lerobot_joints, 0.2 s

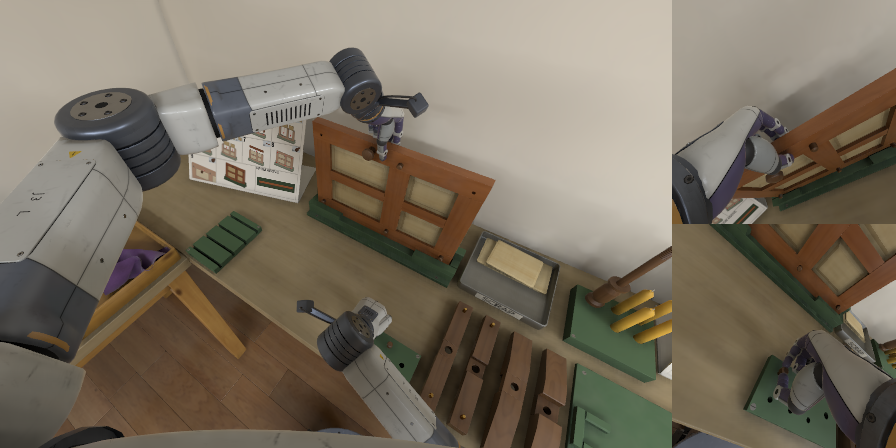R joints -3 3 -47 109 -36 -95 69, 378 -38 20, -1 -1 -100, 87 -49 -1, 2, tips 17 34 106, 19 57 107, 7 44 74, -10 40 65, -22 39 59. L joints 91 13 -90 73 70 -55 40, 667 -71 311, 1 -10 -100, -87 48 -6, 19, tips 12 -33 125, 23 -66 128, 4 -66 129, -10 -40 66, -22 -39 59. Torso joints 830. Base. Head 4 50. Camera 126 6 697, 64 5 -77, 7 -100 0
{"right_j1.pos": -2.9, "right_j2.pos": 2.8, "right_j3.pos": -46.6, "right_j4.pos": 109.4, "right_j5.pos": -35.9, "right_j6.pos": -94.8, "right_j7.pos": 69.3, "right_grip.pos": 2, "right_thumb_x.pos": 17.2, "right_thumb_y.pos": 33.6, "right_thumb_z.pos": 105.7, "right_index_x.pos": 18.7, "right_index_y.pos": 57.5, "right_index_z.pos": 107.0, "right_middle_x.pos": 6.5, "right_middle_y.pos": 43.8, "right_middle_z.pos": 73.6, "right_ring_x.pos": -10.0, "right_ring_y.pos": 40.1, "right_ring_z.pos": 65.2, "right_little_x.pos": -21.6, "right_little_y.pos": 38.8, "right_little_z.pos": 59.0, "left_j1.pos": 91.0, "left_j2.pos": 12.6, "left_j3.pos": -90.3, "left_j4.pos": 73.2, "left_j5.pos": 70.2, "left_j6.pos": -54.5, "left_j7.pos": 39.8, "left_grip.pos": 19, "left_thumb_x.pos": 11.9, "left_thumb_y.pos": -32.8, "left_thumb_z.pos": 125.3, "left_index_x.pos": 22.5, "left_index_y.pos": -66.3, "left_index_z.pos": 128.0, "left_middle_x.pos": 3.7, "left_middle_y.pos": -66.3, "left_middle_z.pos": 128.9, "left_ring_x.pos": -9.6, "left_ring_y.pos": -40.2, "left_ring_z.pos": 66.1, "left_little_x.pos": -21.5, "left_little_y.pos": -39.2, "left_little_z.pos": 59.2, "t1.pos": 830.1, "forward.pos": 0.0, "left.pos": 0.0, "turn_left.pos": 0.0, "pan.pos": 4.1, "tilt.pos": 50.1}

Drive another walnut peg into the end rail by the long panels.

{"right_j1.pos": -2.9, "right_j2.pos": 2.7, "right_j3.pos": -46.6, "right_j4.pos": 109.4, "right_j5.pos": -35.8, "right_j6.pos": -94.8, "right_j7.pos": 69.3, "right_grip.pos": 0, "right_thumb_x.pos": 20.0, "right_thumb_y.pos": 50.7, "right_thumb_z.pos": 95.2, "right_index_x.pos": 22.0, "right_index_y.pos": 42.2, "right_index_z.pos": 96.7, "right_middle_x.pos": 6.5, "right_middle_y.pos": 43.8, "right_middle_z.pos": 71.1, "right_ring_x.pos": -10.1, "right_ring_y.pos": 40.1, "right_ring_z.pos": 62.8, "right_little_x.pos": -20.5, "right_little_y.pos": 38.8, "right_little_z.pos": 56.5, "left_j1.pos": 90.9, "left_j2.pos": 12.5, "left_j3.pos": -90.3, "left_j4.pos": 73.1, "left_j5.pos": 70.2, "left_j6.pos": -54.5, "left_j7.pos": 39.9, "left_grip.pos": 4, "left_thumb_x.pos": 16.9, "left_thumb_y.pos": -52.0, "left_thumb_z.pos": 119.3, "left_index_x.pos": 21.5, "left_index_y.pos": -56.1, "left_index_z.pos": 125.6, "left_middle_x.pos": 4.2, "left_middle_y.pos": -54.9, "left_middle_z.pos": 125.0, "left_ring_x.pos": -9.6, "left_ring_y.pos": -39.7, "left_ring_z.pos": 65.5, "left_little_x.pos": -21.4, "left_little_y.pos": -39.3, "left_little_z.pos": 59.2, "t1.pos": 830.0, "forward.pos": -0.1, "left.pos": -0.1, "turn_left.pos": 0.0, "pan.pos": 4.1, "tilt.pos": 50.1}
